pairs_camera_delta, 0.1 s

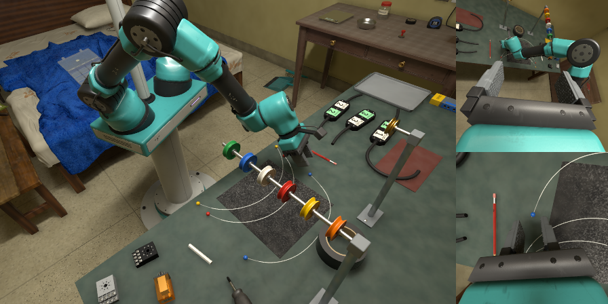R 240 20 841, 52 76 39, -50 64 -58, 32. L -38 -520 735, 36 89 -27, -83 17 -54, 94. Camera 689, -6 -71 -70

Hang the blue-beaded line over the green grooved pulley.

R: position x=+14 y=+15 z=+5 rotation rx=-0.2 ry=+3.1 rz=+3.3 grip=-2 | L: position x=+0 y=+0 z=+0
